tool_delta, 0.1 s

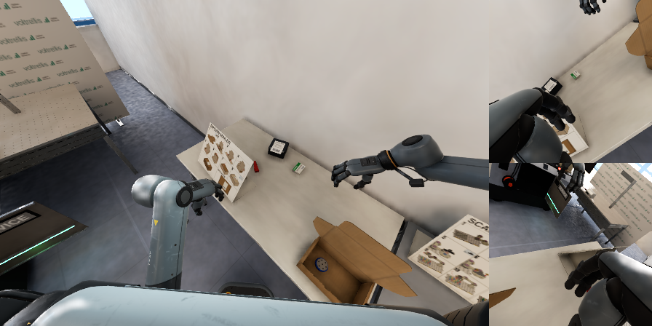R 384 519 336, 1 100 0, -96 0 27, 54, tips 17 11 124, 27 82 125, 6 82 124, -16 83 121. L -122 524 257, 1 100 0, -70 0 -71, 66, tips 17 -6 124, 27 -88 125, 6 -89 125, -16 -88 121. Base. Head 4 50. Camera 881, 0 76 65, 100 0 0

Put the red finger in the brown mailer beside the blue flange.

R500500500500500500501t500500500i501500500m500500500r500500500 L500500500t500500500i500500500m500500500r500500500 B500500565
